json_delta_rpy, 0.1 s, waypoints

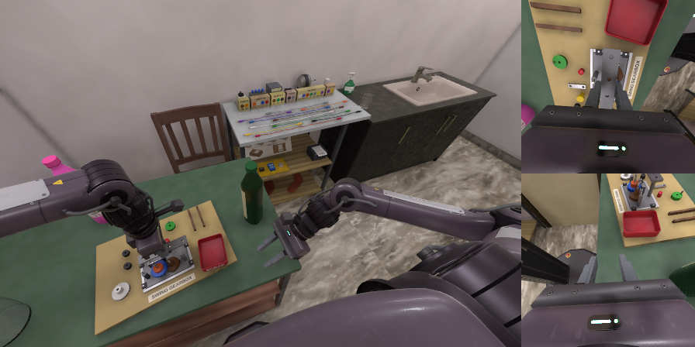R 320 -131 91, 1 76 -64, 100 -1 0, 40. L 448 130 110, 0 0 -100, -100 -9 0, 25. Base. Camera 127 -32 670, 62 -27 -73, -40 -92 0

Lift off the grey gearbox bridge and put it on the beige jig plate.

{"right": {"position": {"x": 1.0, "y": -0.4, "z": 0.3}}, "left": {"position": {"x": 51.0, "y": -49.6, "z": -4.1}, "rotation": {"roll": -0.1, "pitch": 0.0, "yaw": 0.1}, "grip": 0.15}, "base": {"forward": -0.3, "left": 0.4, "turn_left": 0.0}}
